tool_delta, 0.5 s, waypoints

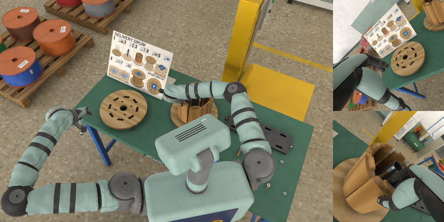R 75 1104 820, 0 100 0, 76 0 65, 15, tips 13 26 104, 18 54 105, 4 54 104. L -360 943 602, 0 100 0, -17 0 -99, 81, tips 13 10 103, 18 -89 104, 3 -90 105. Base. Camera 1289, -1 82 57, 100 1 0

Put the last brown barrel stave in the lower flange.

R498509504500503499486t502518494i499489497m500493497 L500500500500499500500 B500500500
